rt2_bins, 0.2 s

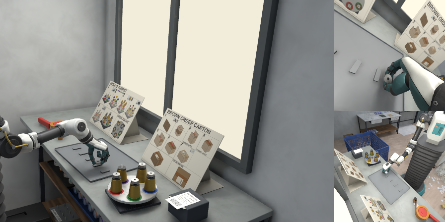R 514 -298 42, 0 0 -100, 89 -45 0, 22, tips 15 28 124, 24 64 125, 6 64 125, -9 41 59, -21 40 54. Base. Camera -596 -1408 827, 79 52 -31, 57 -82 7

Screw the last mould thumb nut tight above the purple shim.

0 126 120 153 128 128 160 237 128 128 128 128 128 128 128 128 128 127 129 127 128 129 127 128 128 128
